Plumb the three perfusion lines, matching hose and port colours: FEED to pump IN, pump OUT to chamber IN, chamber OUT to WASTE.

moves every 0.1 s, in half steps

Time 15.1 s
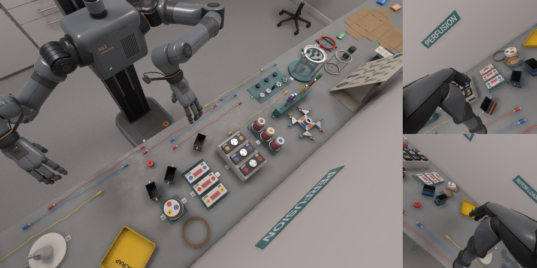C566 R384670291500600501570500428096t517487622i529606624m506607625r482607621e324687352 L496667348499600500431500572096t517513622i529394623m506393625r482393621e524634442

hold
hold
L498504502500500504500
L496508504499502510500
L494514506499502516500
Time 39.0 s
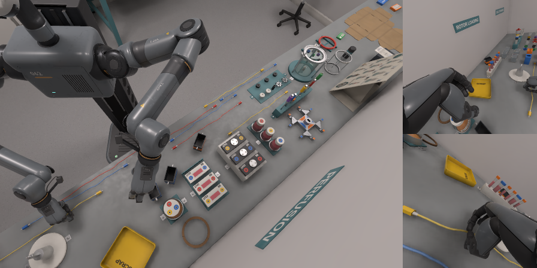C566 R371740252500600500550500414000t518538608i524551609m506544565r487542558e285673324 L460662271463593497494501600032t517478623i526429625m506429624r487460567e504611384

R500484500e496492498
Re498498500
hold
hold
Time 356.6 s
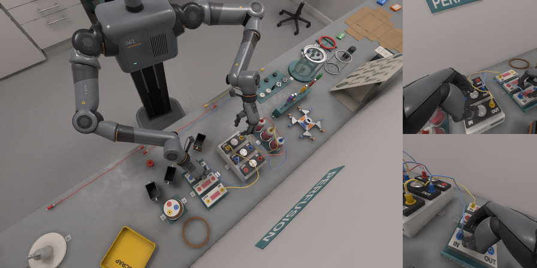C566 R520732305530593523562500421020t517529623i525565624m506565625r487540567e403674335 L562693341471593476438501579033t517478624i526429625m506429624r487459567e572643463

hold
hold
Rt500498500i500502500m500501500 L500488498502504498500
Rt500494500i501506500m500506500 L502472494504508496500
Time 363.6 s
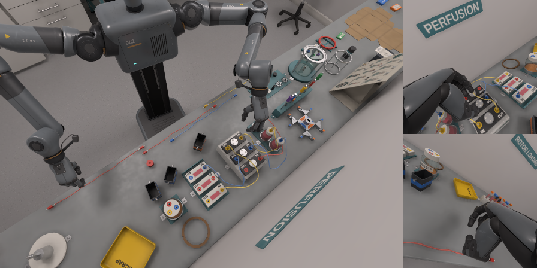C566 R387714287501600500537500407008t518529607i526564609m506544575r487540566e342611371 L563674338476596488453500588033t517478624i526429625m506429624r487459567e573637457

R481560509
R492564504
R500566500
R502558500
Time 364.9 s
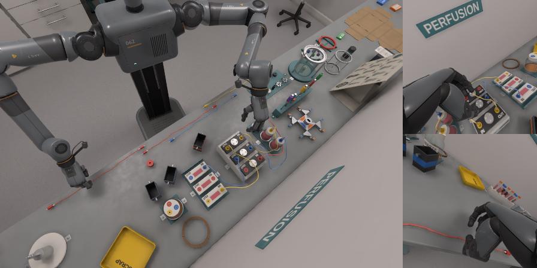C566 R384736289500600500537500407008t518529607i526564609m506544575r487540566e342624362 L563674338476596488453500588033t517478624i526429625m506429624r487459567e573637457

R500508500
R500520500
R500534498500502500500
R500542498
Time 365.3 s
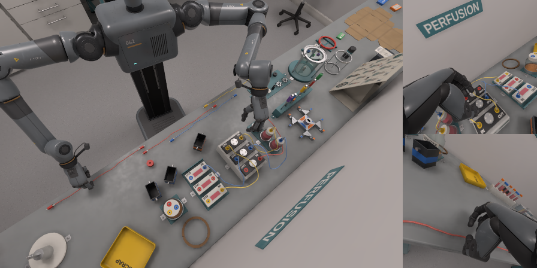C566 R384742289500600500536500407008t518529607i526564609m506544575r487540566e342627361 L563674338476596488453500588033t517478624i526429625m506429624r487459567e573637457

R500540498
R500532500
R500524500498500500500
R500518500
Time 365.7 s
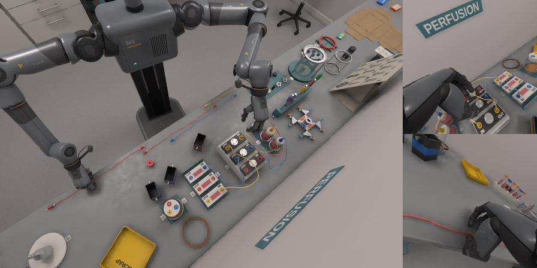C566 R384749289500600500536500407008t518529607i526564609m506544575r487540566e342634359 L563674338476596488453500588033t517478624i526429625m506429624r487459567e573637457

R500512500
R502508500
hold
Rt500500501
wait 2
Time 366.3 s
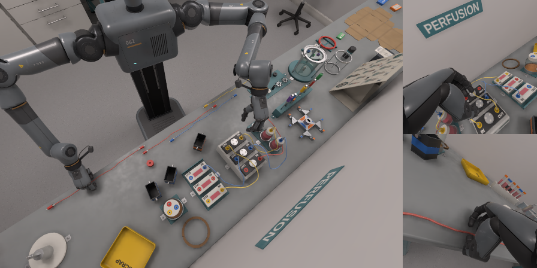C566 R384749288500600499536499407008t518529607i525563609m506544575r487540566e342635359 L563674338476596488453500588033t517478624i526429625m506429624r487459567e573637457

Rt500504501i500496500
R500504502
Ri500495501
Ri500496500
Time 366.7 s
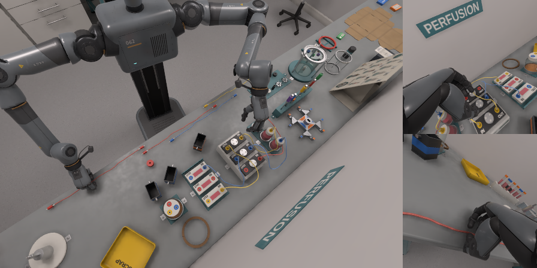C566 R384749289500600500536499407002t518532607i525559609m506544575r487540566e342635359 L563674338476596488453500588033t517478624i526429625m506429624r487459567e573637457

Rt500502500i500495500
Ri500495500
Rt500503500i500495500
Rt500503501i500496501
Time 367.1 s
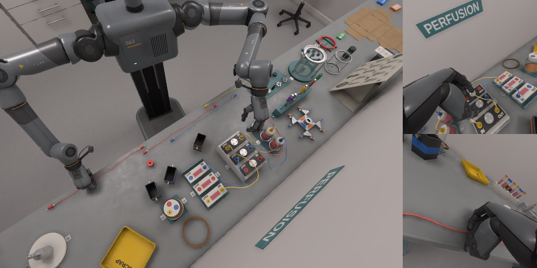C566 R384749288500600500536499407000t518535607i524553608m506544575r487540566e342635359 L563674338476596488453500588033t517478624i526429625m506429624r487459567e573637457

Rt500503501i500497501
Rt500503501i500496500
R500500502t500504500i500496499
R500496502
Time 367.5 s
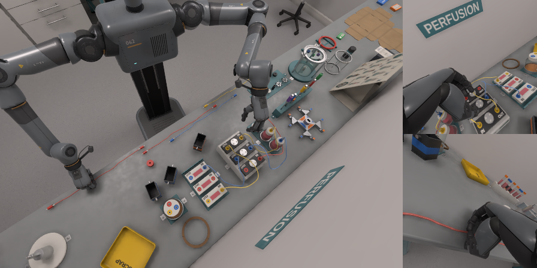C566 R384749289500600500536500407000t518537608i524551610m506544575r487540566e342635359 L563674338476596488453500588033t517478624i526429625m506429624r487459567e573637457

R500492502t500501499i500498498
R500486500t500503498i500495497m500500498r500500498
R500478500t500504498m500500497r500500497
R498474502m500500497
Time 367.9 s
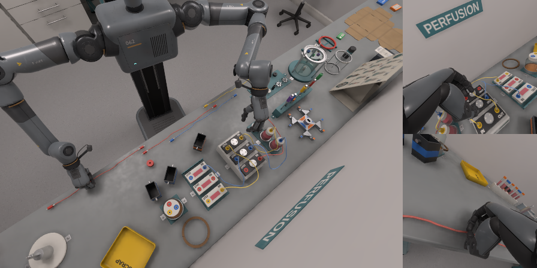C566 R384745289500600500536500407000t518537608i524550609m506544573r487540564e342632360 L563674338476596488453500588033t517478624i526429625m506429624r487459567e573637457

R500468500m500500497r500500497
R498466500m500500497r500500497
R502476500m500500497
Rm500500497r500500497
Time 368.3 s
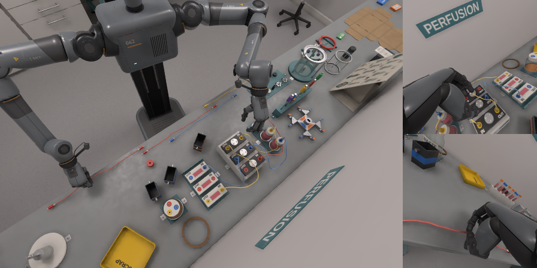C566 R385740289500600500536500407000t518537608i524550610m506544569r487540561e342627361 L563674338476596488453500588033t517478624i526429625m506429624r487459567e573637457

R500500500m500500497
Rm500500497r500501498
hold
Rm500501498r500501499
Rr500501499
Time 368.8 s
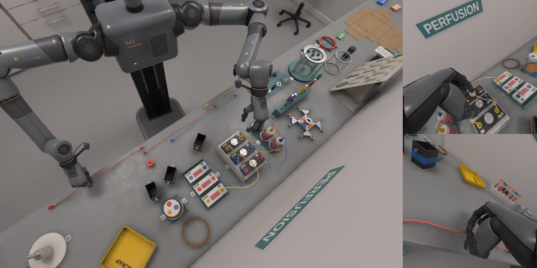C566 R384740289500600500536500407000t518537608i524550610m506544566r487541559e342627361 L563674338476596488453500588033t517478624i526429625m506429624r487459567e573637457

hold
Re496504506
hold
Re494508508
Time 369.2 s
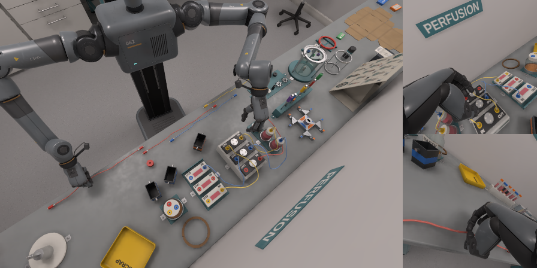C566 R384740289500600500536500407000t518537608i524550610m506545565r487542558e341628362 L563675338476596488453500588033t517478624i526429625m506429624r487459567e573637457

Re489510513
R500502502
Re494514508
Re491514511
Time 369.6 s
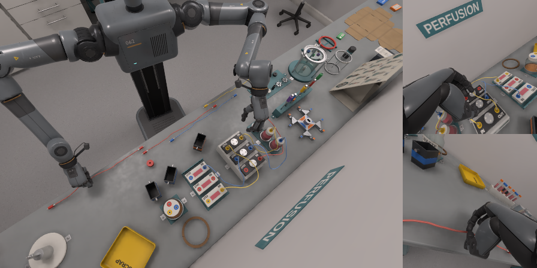C566 R385740288501600500536499407000t518537608i524550610m506545565r487542558e339630364 L563674338476596488453500588033t517478624i526429625m506429624r487459567e573637457

Re491514511
Re491516511
R502500500500500502500e489524515
Re487526519
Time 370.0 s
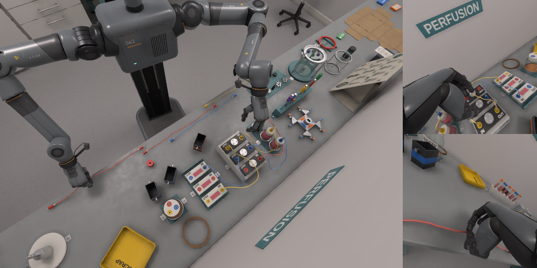C566 R384740289500600500536500407000t518537608i524550610m506545565r487542558e337634367 L563675338476596488453500588033t517478624i526429625m506429624r487459567e573637457

R500500502e487526521
Re487532523
R500500500500500500500e484540527
R500500500e486548529
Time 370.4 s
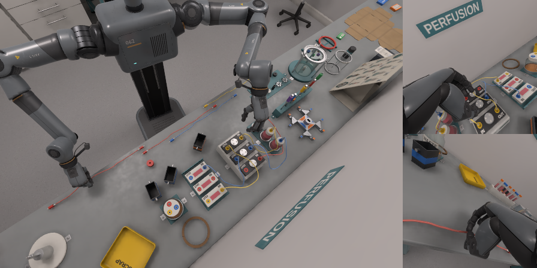C566 R384740289500600500536500407000t518537608i524550610m506545565r487542558e334640372 L563674338476596488453500588033t517478624i526429625m506429624r487459567e573637457

Re488554533
Re492568538
Re495578544
Re500558532
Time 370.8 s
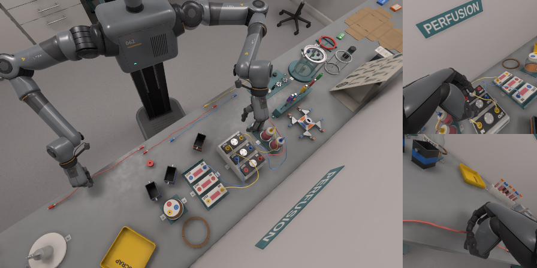C566 R384740289500600500535500407000t518537608i524550610m506545565r487542558e332655381 L563675338476596488453500588033t517478624i526429625m506429624r487459567e573637457

R500500500
hold
hold
hold
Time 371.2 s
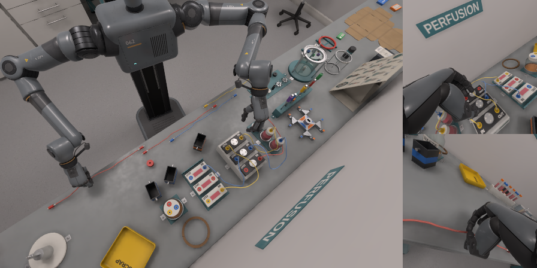C566 R384740289500600499536500407000t518537608i524550610m506545565r487542558e332658382 L563674338476596488453500588033t517478624i526429625m506429624r487459567e573637457

Re502510504
Re505534516
Re509552525
R500500502e514562529
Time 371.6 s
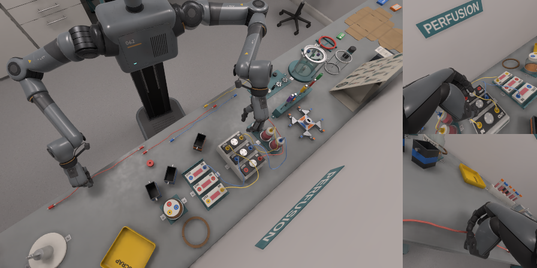C566 R384740289500600499536499407000t518537608i524550610m506545565r487542558e333664386 L563675338476596488453500588033t517478624i526429625m506429624r487459567e573637457

Re520566529
R500500500502500500500e526568528
R500500500e532568526
Re539566524
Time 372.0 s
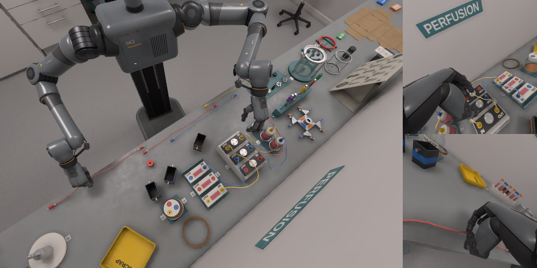C566 R384740289500600500536500407000t518537608i524550610m506545565r487542558e339679392 L563674338476596488453500588033t517478624i526429625m506429624r487459567e573637457

Re543564523
R498500502e541554518
R498496500e523528509 L498502500
R498488498e504504500 L494504500
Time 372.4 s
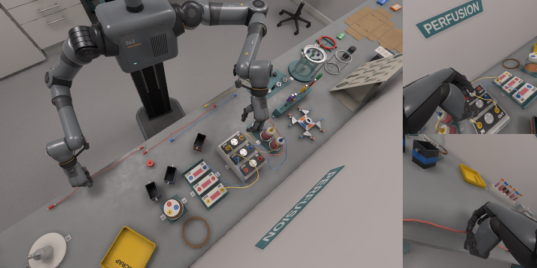C566 R384739289500600500536500407000t518537608i524550610m506545565r487542558e347689396 L563675338476596488453500588033t517478624i526429625m506429624r487459567e573637457

R496480496 L488508499
R492470496 L484510499
R490456493 L480512497
R489442491 L476516497
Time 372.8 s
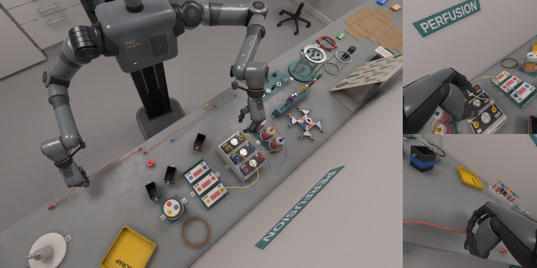C566 R383733288500600500536500407000t518537608i524550610m506545565r487542558e345687394 L560677338476596488453500588033t517478624i526429625m506429624r487459567e573638456

R485428489 L470520496
R483418489 L468522494
R481410487 L468522492500500502500
R479404485 L467522490e501510488
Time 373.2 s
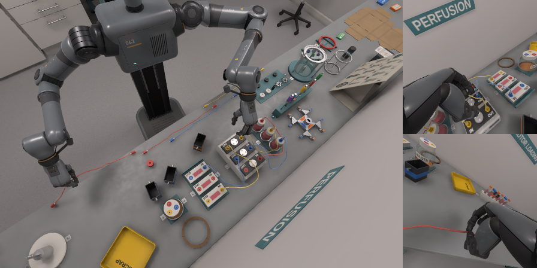C566 R379715285500600500536500407000t518537608i524550610m506545565r487542558e341682391 L553681336476596488453500588033t517478624i526429625m506429624r487459567e573642454

R479400483 L469524490
R481398485 L469524488498500500500
R483400487 L469524488498500502500
R491406487 L471522488
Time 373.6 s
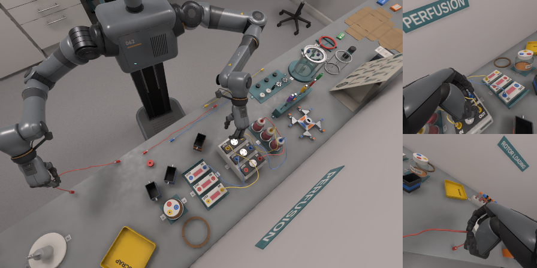C566 R375693281500600500536500407000t518537608i524550610m506545565r487542558e339675384 L546687334475596487453500588033t517478624i526429625m506429624r487459567e573645450

R504414492 L471524486
R520422495 L469524486
R538434498500502500500 L469522490
R554444501 L468522494498500502500
